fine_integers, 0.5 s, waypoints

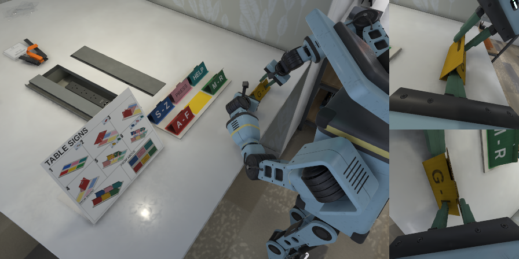R 493 -287 47, 49 4 -87, 86 9 49, 28. L 488 -192 15, 12 -87 -48, -99 -14 0, 0. Base. Camera -51 844 1141, 42 -48 -77, -75 -66 0
49299,-28694,4709,18344,20374,5312,2836,48811,-19187,1544,16894,-14776,10061,0,0,0,0

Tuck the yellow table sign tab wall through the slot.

49041,-28803,4609,18244,20235,5498,1742,48673,-19035,372,17095,-14887,9799,0,-23,-2,-1
